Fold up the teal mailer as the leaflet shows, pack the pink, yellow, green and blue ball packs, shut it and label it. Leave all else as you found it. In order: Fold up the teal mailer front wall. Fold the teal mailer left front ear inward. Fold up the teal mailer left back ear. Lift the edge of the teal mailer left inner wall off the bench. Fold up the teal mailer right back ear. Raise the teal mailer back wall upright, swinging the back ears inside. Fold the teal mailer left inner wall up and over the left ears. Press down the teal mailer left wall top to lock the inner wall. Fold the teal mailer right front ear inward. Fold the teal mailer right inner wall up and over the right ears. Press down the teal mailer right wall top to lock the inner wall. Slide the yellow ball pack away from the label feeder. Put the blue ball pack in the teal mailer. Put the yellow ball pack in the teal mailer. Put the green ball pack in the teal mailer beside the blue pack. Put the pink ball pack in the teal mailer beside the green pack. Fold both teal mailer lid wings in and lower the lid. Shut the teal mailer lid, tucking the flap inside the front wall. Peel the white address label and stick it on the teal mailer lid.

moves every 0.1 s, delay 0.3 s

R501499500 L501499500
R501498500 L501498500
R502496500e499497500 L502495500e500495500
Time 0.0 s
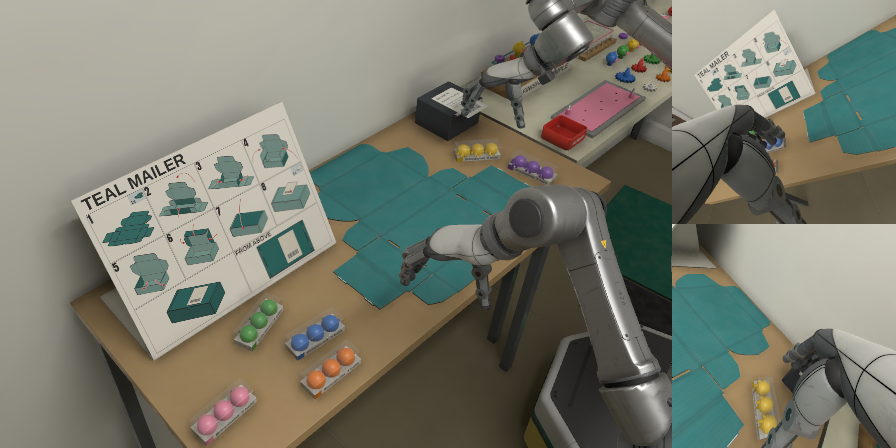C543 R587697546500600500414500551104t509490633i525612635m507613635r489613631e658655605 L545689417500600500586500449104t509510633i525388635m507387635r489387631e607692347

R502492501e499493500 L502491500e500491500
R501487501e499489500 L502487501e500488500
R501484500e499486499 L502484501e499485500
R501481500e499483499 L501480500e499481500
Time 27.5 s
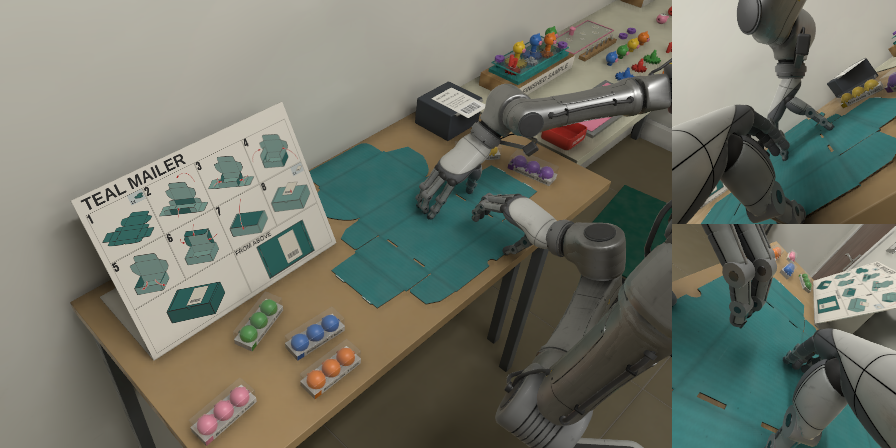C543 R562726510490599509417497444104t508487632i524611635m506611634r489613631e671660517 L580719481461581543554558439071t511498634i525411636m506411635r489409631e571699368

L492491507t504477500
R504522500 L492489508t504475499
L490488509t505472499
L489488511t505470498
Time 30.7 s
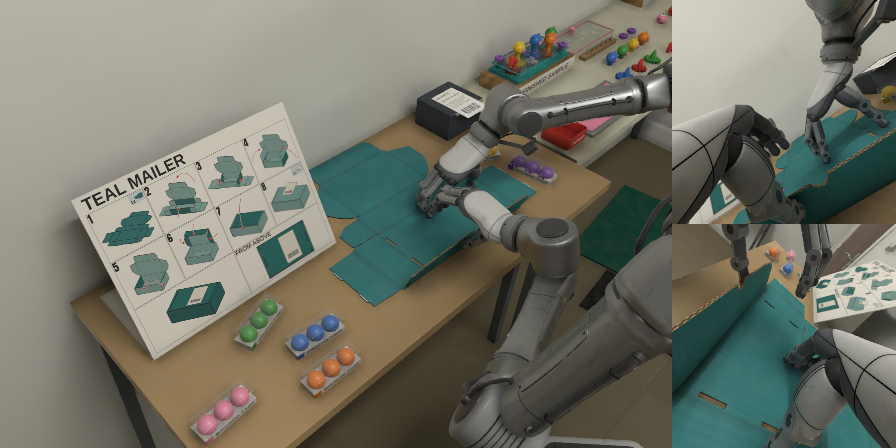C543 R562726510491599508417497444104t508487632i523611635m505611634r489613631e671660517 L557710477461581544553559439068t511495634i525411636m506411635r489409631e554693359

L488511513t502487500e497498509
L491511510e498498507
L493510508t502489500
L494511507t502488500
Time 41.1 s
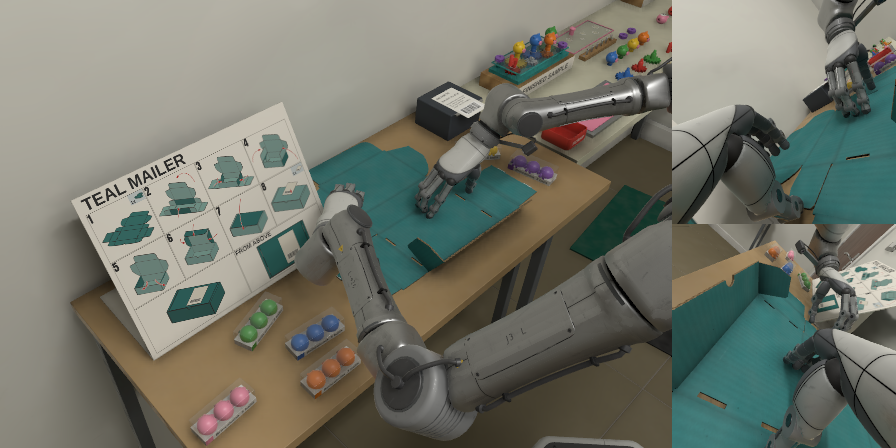C543 R562726510491599508417497444104t508487632i523611635m505611634r489613631e671660517 L509720487510581557483558421063t512490634i525411636m506410635r489409631e528676360

L504492502t501495500
L504491503t501493500
L505490504t501491500
L506489506t502490500
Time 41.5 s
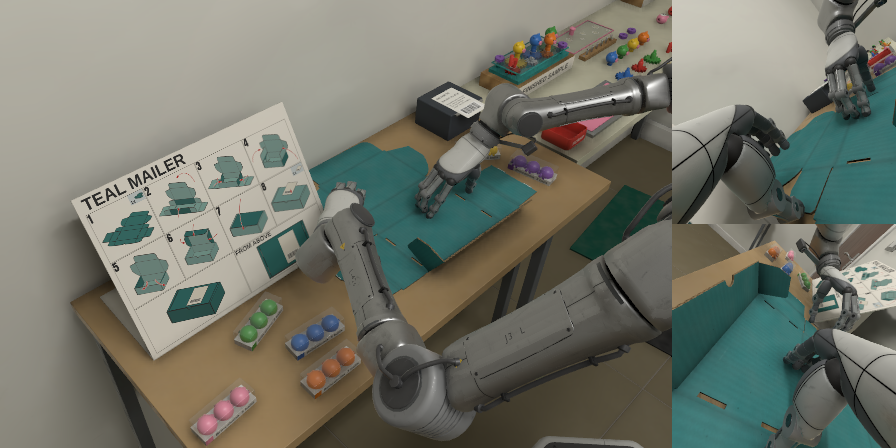C543 R562726510491599508417497444104t508487632i523611635m505611634r489613631e671660517 L509719488511581557483558421066t511492634i525411636m506410635r489409631e528675360

L505488506t500498500
L506487505t500502500
L507486506
L508487508t500502500
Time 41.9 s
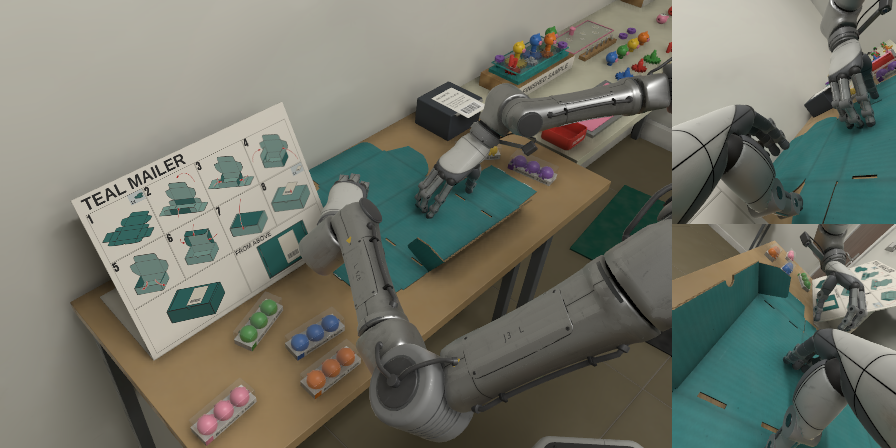C543 R562726510491599508417497444104t508487632i523611635m505611634r489613631e671660517 L511715489511581558483559421059t513485634i525411636m506410635r489409631e527674359

L509490508
L503496502
L495501496
L490505492e495495495
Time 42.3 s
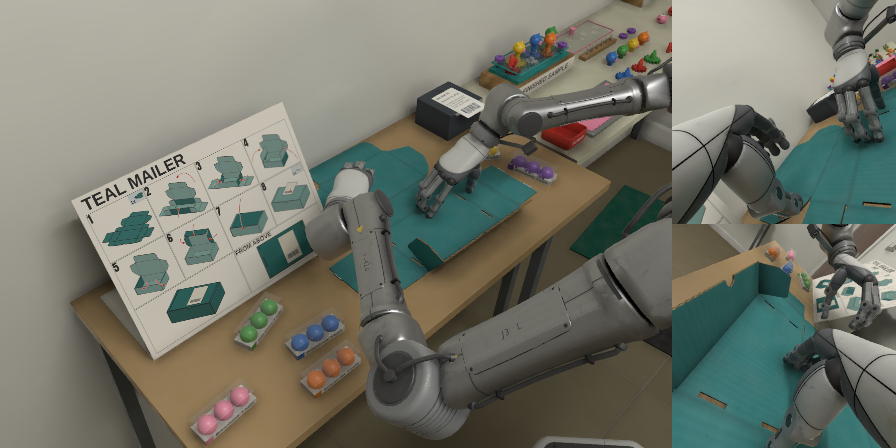C543 R562726510491599508417497444104t508487632i523611635m505611634r489613631e671660517 L515708492511581558483559421060t512487634i525411636m506410635r489409631e526673360

L489506491e496495495
L488504490e497496495
L487506489
L490520492
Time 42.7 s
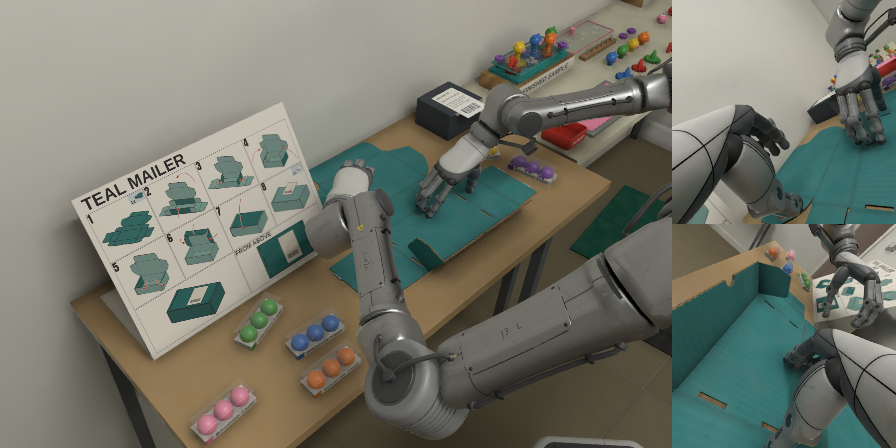C543 R562726510491599508417497444104t508487632i523611635m505611634r489613631e671660517 L513708490511581558484559421061t512487634i525411636m506410635r489409631e525672359

L496532497
L499523500
L500508500
hold
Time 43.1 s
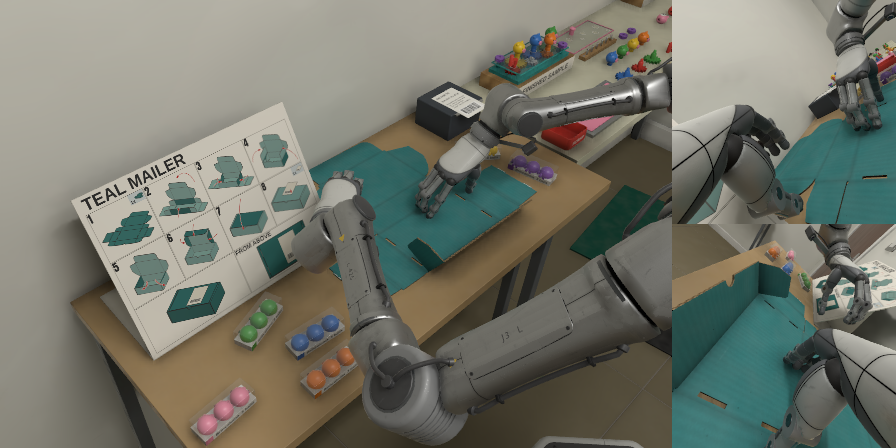C543 R562726510491599508417497444104t508487632i523611635m505611634r489613631e671660517 L508713486511581558483559421061t512487634i525411636m506410635r489409631e525672357

hold
L500502501
L500504501
L500504501
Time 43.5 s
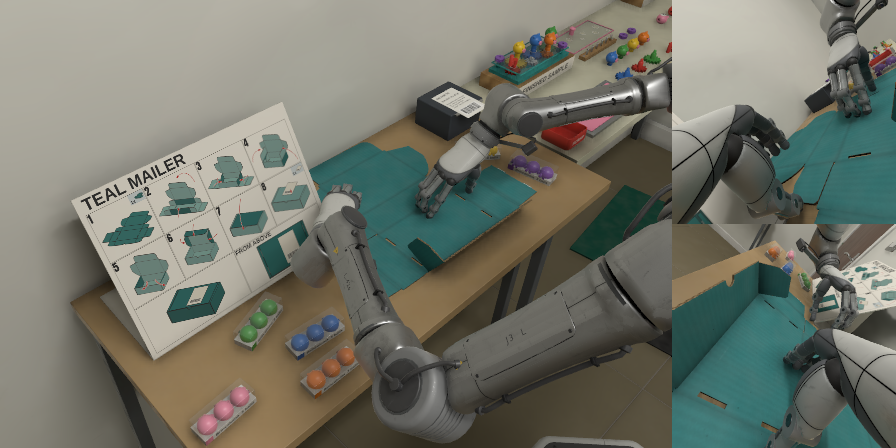C543 R562726510491599508417497444104t508487632i523611635m505611634r489613631e671660517 L508719486511581558483559421061t512487634i525411636m506410635r489409631e528675359

L501503502
L504502503
L506502505
L507501507t500502500
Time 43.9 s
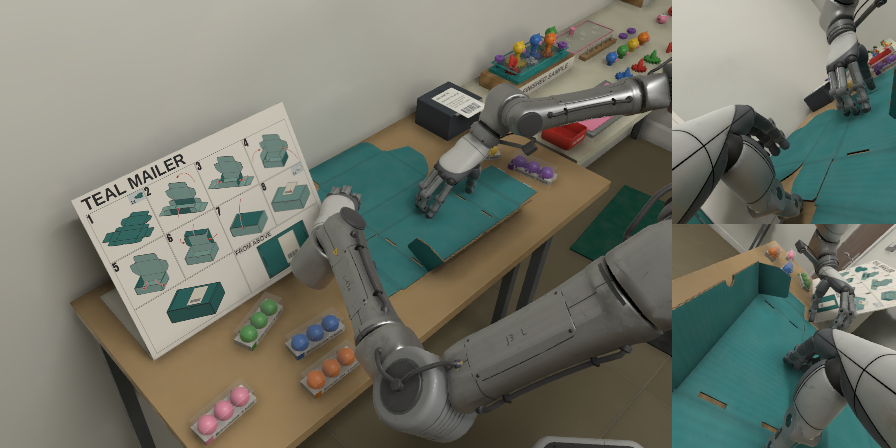C543 R562726510491599508417497444104t508487632i523611635m505611634r489613631e671660517 L507720486511581558484559421060t512487634i525411636m506410635r489409631e528675359

L507501507
L507502505t500501500
hold
L505501502t500498500
